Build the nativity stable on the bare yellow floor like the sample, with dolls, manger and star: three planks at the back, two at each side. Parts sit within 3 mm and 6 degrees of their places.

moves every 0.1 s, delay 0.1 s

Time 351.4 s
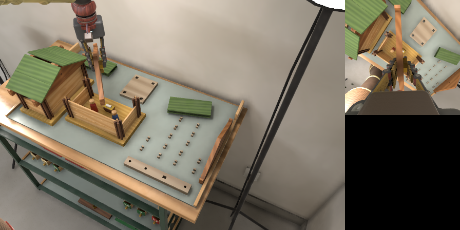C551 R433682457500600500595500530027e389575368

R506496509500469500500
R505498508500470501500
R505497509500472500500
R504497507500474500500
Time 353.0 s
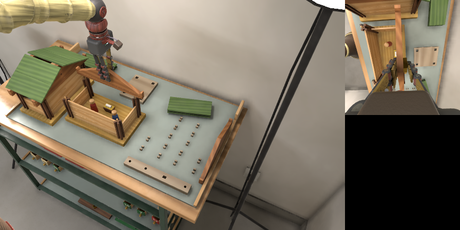C551 R437702466501600500545500589027e394592378

hold
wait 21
R499500498501499500500
R499502498502498500500
R499502498
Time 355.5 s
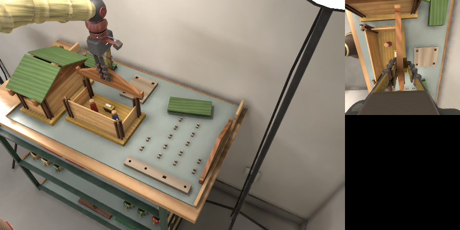C551 R437702466501600500545500589027e394592378

hold
R499499498501500501500
hold
hold
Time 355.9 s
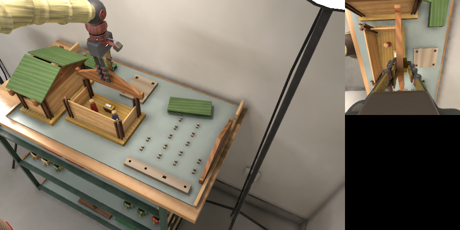C551 R437704466501600501544499590027e394591377

hold
R500497498
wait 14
R500498498
R500498497500501499500
R500500497
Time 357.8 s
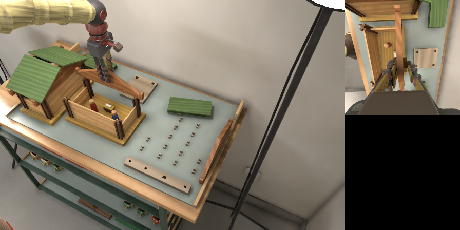C551 R437704466500600502544498590027e394591377

R500500498
R500502498
R500502498
R500503498
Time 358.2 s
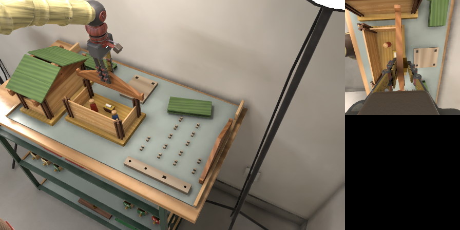C551 R437705465501600502544498590027e394592377

R500502498
R500502498
R499502498
hold
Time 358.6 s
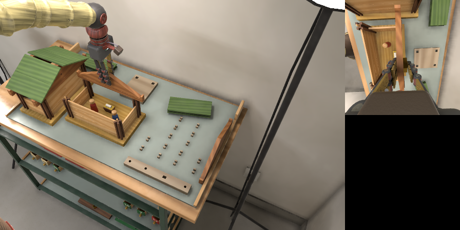C551 R437707465501600502544498590027e395593378

hold
R500499498
hold
hold
R500499498500500500516
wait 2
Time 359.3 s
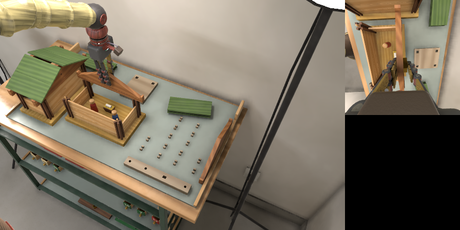C551 R437708465501600502544498590027e395593378

hold
R500498498
hold
hold
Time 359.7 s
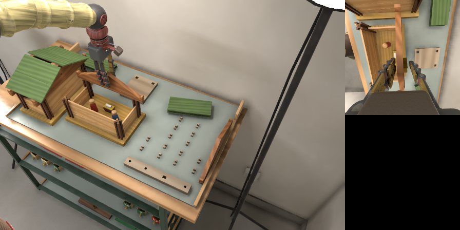C551 R437708465501600502544498590043e395593378

hold
R500491498
R500481498
R500465498
R501456497
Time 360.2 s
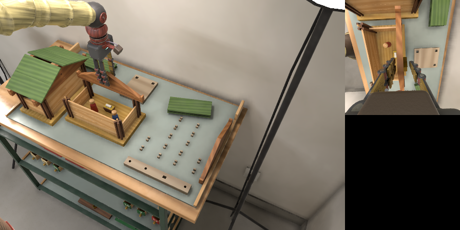C551 R437705465501600502544498590044e394591377

R506454492500503500500
R513462485500506500500
R523476474500511500500
R531488464499515501500
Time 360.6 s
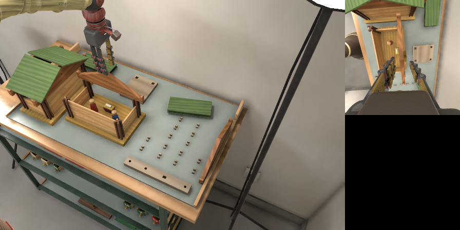C551 R438690463501600502547498588044e394583372

R537496457499518501500
R541498454500519500500
R542498452500520500500
R541498451499521500500
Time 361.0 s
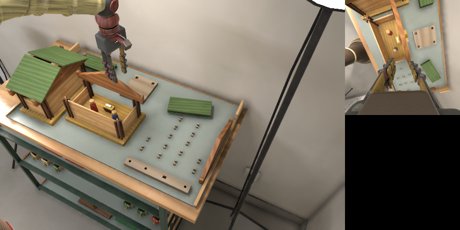C551 R451686449501600501565499576044e400577363

R541499452499521500500
R541500452499520500500
R542499452500520500500
R542499452500520500500
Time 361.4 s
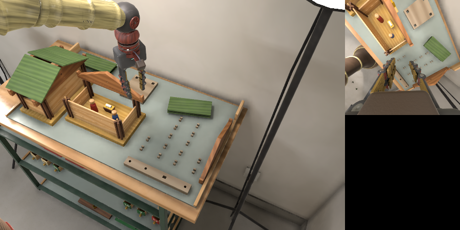C551 R469686430500600501584499554044e408574354

R541499451499521500500
R541499452499521499500
R542499453500520499500
R541502452500520500500
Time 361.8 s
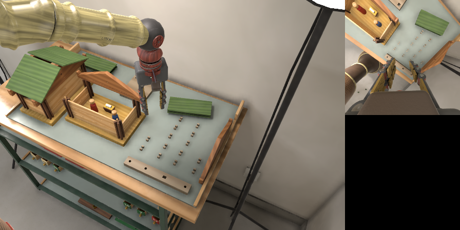C551 R488686408500600501597499523044e416573344

R541510452499520500500
R541520452499521500500
R541531454500521499500
R540540454500520499500
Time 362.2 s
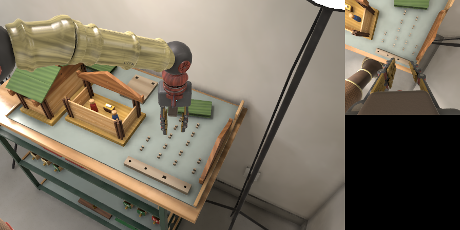C551 R506691388500600501600500494044e426577336

R537545457500518499500
R533545461500517499500
R526540469500514499500
R520533476499511499500
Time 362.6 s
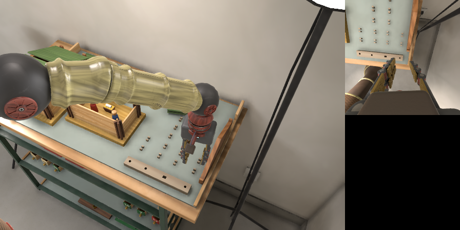C551 R522709370500600501595501467044e438590330

R513522484499507499500
R507514490500504499500
hold
R499500499
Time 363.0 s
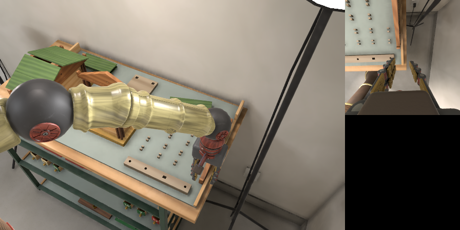C551 R530720363500600501590501456044e444599327

hold
hold
hold
hold
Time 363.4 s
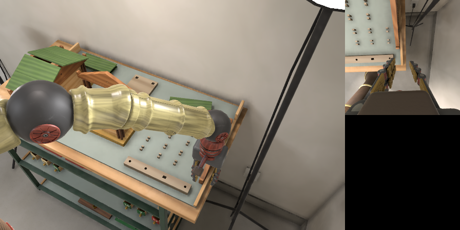C551 R530721363500600501590500456044e444600327

R497498500
R496498501
hold
hold
hold
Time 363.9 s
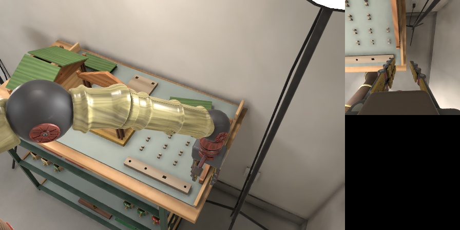C551 R529721363500600501590500456044e444599327

hold
B502501500
B506502500
B512504500
B517507500
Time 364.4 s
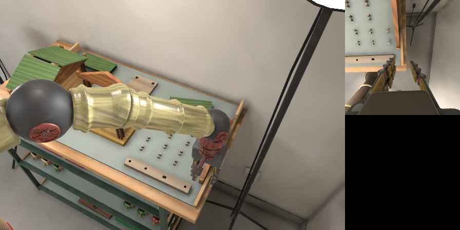C551 R529720363500600501590500456044e445599328

B521509500
B525510500
B529511500
B532512500
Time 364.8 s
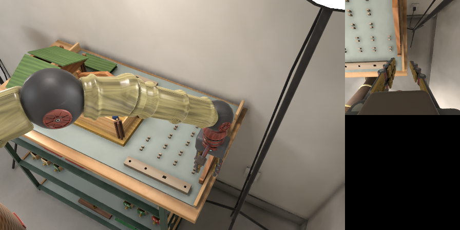C551 R533721372500600501590500456044e448600336

B534513500
B535513500
B535513500
B534513500
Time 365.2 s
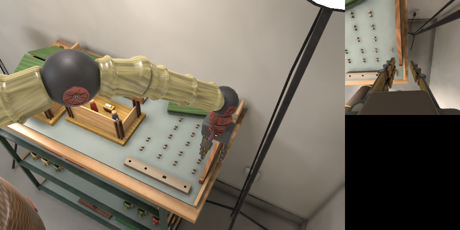C551 R538721386500600501590500456044e453599350

B533513500
B531512500
B529511500
B525509500
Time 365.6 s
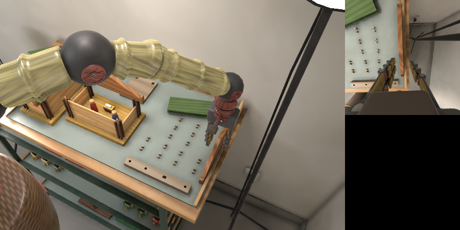C551 R543721399500600501590500456044e458599363

B521508500
B516506500
B512505500
B506503500
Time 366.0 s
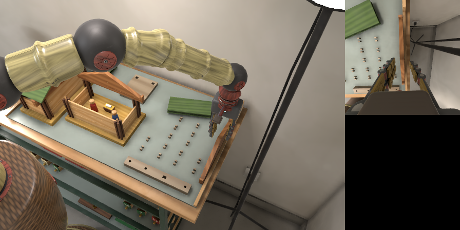C551 R547721408500600501590500456044e462599372

hold
hold
hold
hold
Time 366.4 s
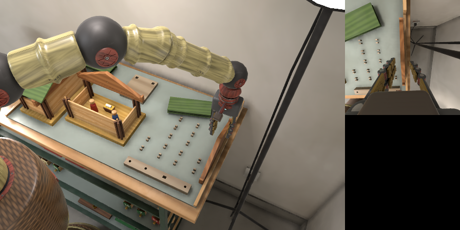C551 R547721410500600501590500456044e462599374

hold
hold
hold
hold
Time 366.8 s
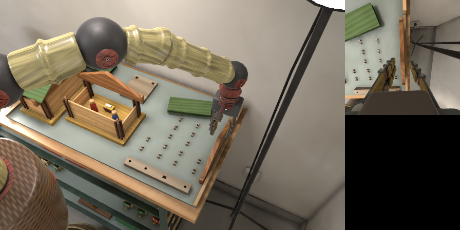C551 R548721410500600501590500456044e463599374

R498504499500500500488
R498512499
R497521499
R498524499
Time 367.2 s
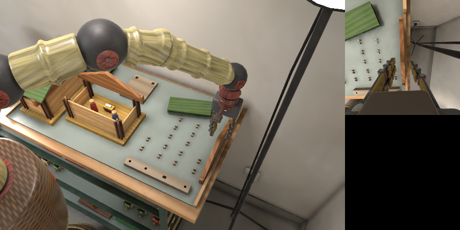C551 R547723410500600501590500456044e463601374

R498525500500500499500
R498525500
R498519500
R498513500
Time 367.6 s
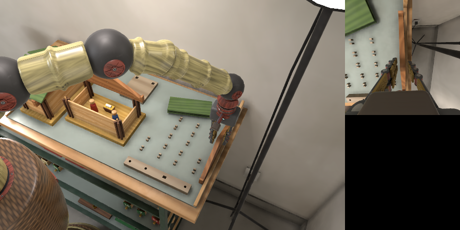C551 R547734410500600500590500456032e465608375

R499504500
hold
hold
R498498500500500500468
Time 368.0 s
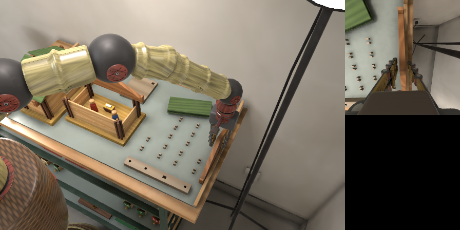C551 R547738410500600500590500456032e466610375

hold
hold
hold
hold
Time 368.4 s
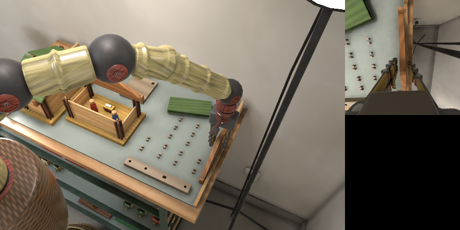C551 R547738410500600500590500456031e466611375

hold
hold
hold
hold
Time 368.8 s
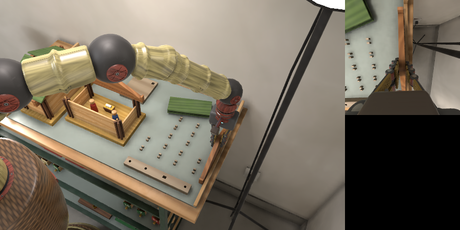C551 R547738410500600500590500456016e466611375

hold
R498497499
R498492499
R498484500
R498470500500501499500
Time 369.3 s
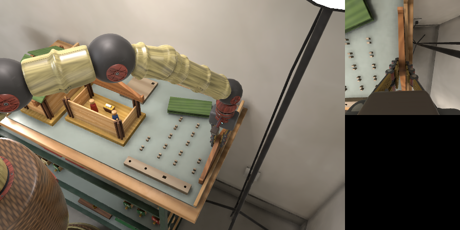C551 R547738410500600500590500456016e466610375

R494458501500502500500
R485450502500505500500
R475447504500508500500
R463446507500513500500
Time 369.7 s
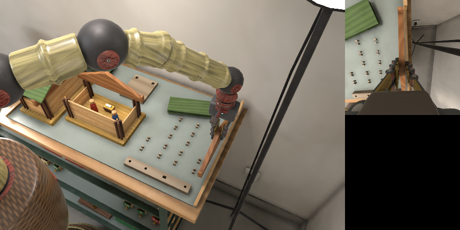C551 R545724410501600501588500453016e461598374

R453446510500516501500
R446446511499519501500
R443447511499520501500
R443448511500520502500
